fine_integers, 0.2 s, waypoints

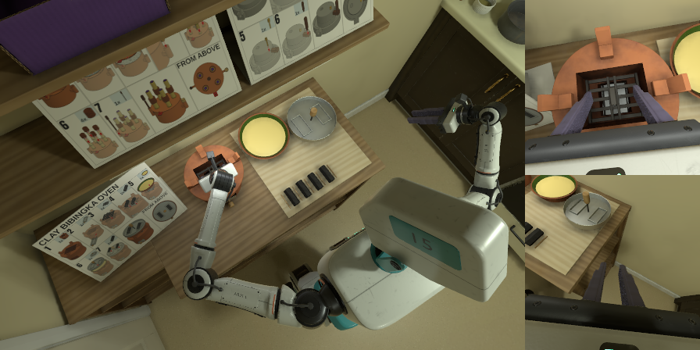R 393 -493 194, 60 29 -74, 42 -91 -1, 26. L 611 277 109, 48 1 -88, 3 -100 0, 84. Base. Camera 180 311 1229, 28 -16 -95, -51 -86 0
39285,-49275,19350,-27281,-5962,-10437,2626,61084,27731,10850,-30380,-402,-7759,8398,0,0,0

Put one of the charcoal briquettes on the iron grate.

39278,-49292,19355,-27280,-5962,-10435,2626,61035,27646,13951,-30389,-394,-7736,8398,1,2,4
